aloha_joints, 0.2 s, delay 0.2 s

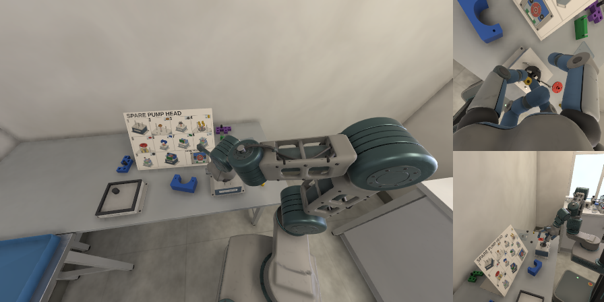R joints 3 -96 -14 131 35 47 131, 356 271 1019, 38 18 -91, 39 -92 -1, 10, tips 0 -16 157, 62 0 158, 0 14 158, 24 0 98. Torso joints 574. Base. Head 12 49. Camera 17 179 1544, 65 13 -75, 20 -98 0
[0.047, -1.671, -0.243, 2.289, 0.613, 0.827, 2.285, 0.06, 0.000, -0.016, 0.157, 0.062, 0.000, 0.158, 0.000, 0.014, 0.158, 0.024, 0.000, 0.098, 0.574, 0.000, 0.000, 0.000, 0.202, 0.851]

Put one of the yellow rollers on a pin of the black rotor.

[0.085, -1.692, -0.275, 2.365, 0.619, 0.801, 2.325, 0.00, 0.000, -0.009, 0.154, 0.062, 0.000, 0.158, 0.000, 0.005, 0.154, 0.023, 0.000, 0.099, 0.574, 0.000, 0.000, 0.000, 0.201, 0.850]
